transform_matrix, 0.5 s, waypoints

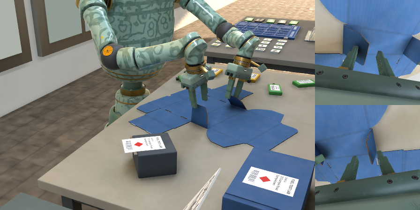R 559 -123 92, 0 21 -98, 3 -98 -21, 45. L 559 62 62, 1 -33 -94, 1 -94 33, 45. Base. Camera 1364 -1011 589, -70 60 -40, 65 76 0
right matrix: 1.000 0.027 -0.001 0.559 0.027 -0.978 0.208 -0.123 0.005 -0.208 -0.978 0.092; gripper: 0.045
left matrix: 1.000 0.014 0.005 0.559 0.015 -0.944 -0.329 0.062 0.001 0.329 -0.944 0.062; gripper: 0.045
base: 0.000 0.000 0.000

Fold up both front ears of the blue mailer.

right matrix: 1.000 0.026 -0.001 0.530 0.026 -0.996 0.081 -0.151 0.001 -0.081 -0.997 0.115; gripper: 0.047
left matrix: 1.000 0.016 0.000 0.528 0.016 -0.997 -0.075 0.118 -0.001 0.075 -0.997 0.113; gripper: 0.047
